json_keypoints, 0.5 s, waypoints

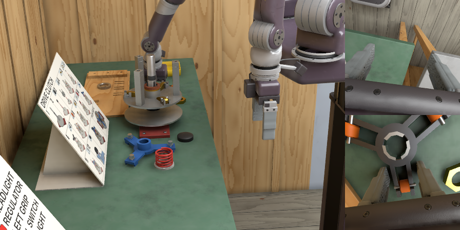R 449 -458 15, -5 -16 -99, -97 25 0, 50. L 230 329 250, 0 0 -100, 0 100 0, 94. Base. Camera 537 1544 856, -7 -90 -42, -100 9 -3
{"right": {"points": [454.5, -438.9, 133.0, 482.6, -467.2, 14.5, 415.3, -449.5, 14.8]}, "left": {"points": [230.6, 328.7, 370.0, 230.3, 385.9, 250.1, 230.3, 271.9, 249.9]}, "base": [0.0, 0.0, 0.000]}

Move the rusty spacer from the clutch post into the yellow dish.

{"right": {"points": [454.3, -439.4, 153.8, 482.2, -467.5, 35.4, 415.1, -450.2, 35.7]}, "left": {"points": [230.3, 328.6, 370.2, 230.2, 385.7, 250.3, 230.2, 271.7, 250.2]}}
